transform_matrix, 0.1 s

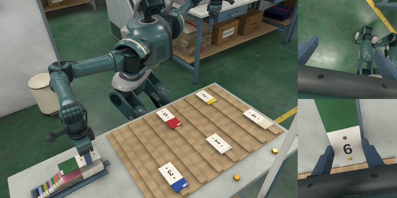R 131 -680 894, -1 -1 -100, -87 50 0, 55. L 273 359 1014, 1 1 -100, 1 -100 -1, 110. Base. Camera 609 -1002 1570, -40 66 -63, 88 48 -6
right matrix: -0.497 -0.868 -0.014 0.131 -0.867 0.497 -0.015 -0.680 0.020 0.004 -1.000 0.894; gripper: 0.055
left matrix: 1.000 0.008 0.005 0.273 0.008 -1.000 0.007 0.359 0.005 -0.007 -1.000 1.014; gripper: 0.110
base: 0.000 0.000 0.000

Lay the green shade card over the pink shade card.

right matrix: -0.497 -0.868 -0.013 0.131 -0.868 0.497 -0.015 -0.680 0.020 0.004 -1.000 0.889; gripper: 0.045
